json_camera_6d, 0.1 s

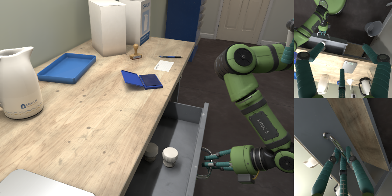R 197 210 713, -74 25 63, 52 81 28, 19. L 251 -43 303, -4 85 52, 39 50 -78, 102. Camera 594, 4 -85 -52
{"right": {"position": [0.197, 0.210, 0.713], "rotation": [0.434, -0.536, 0.725, 0.520, 0.805, 0.284], "gripper": 0.019}, "left": {"position": [0.251, -0.043, 0.303], "rotation": [0.920, -0.172, 0.353, 0.391, 0.496, -0.776], "gripper": 0.102}}

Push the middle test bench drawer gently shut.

{"right": {"position": [0.147, 0.202, 0.727], "rotation": [0.436, -0.529, 0.728, 0.491, 0.818, 0.300], "gripper": 0.000}, "left": {"position": [0.249, -0.043, 0.303], "rotation": [0.920, -0.173, 0.352, 0.391, 0.495, -0.776], "gripper": 0.102}}
